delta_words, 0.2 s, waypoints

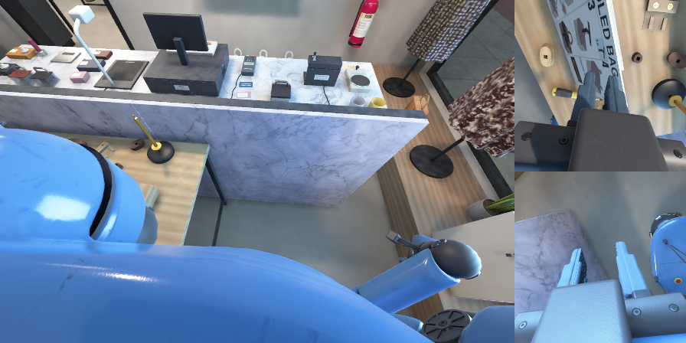R 480 655 75, 26 95 16, -36 24 -90, 39. L -774 468 367, -15 99 9, 50 0 87, 15. Base. Head 18 60. Camera 1659, 0 87 50, 100 0 0

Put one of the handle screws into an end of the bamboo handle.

R right 0 L near 1 B530500503 E500500
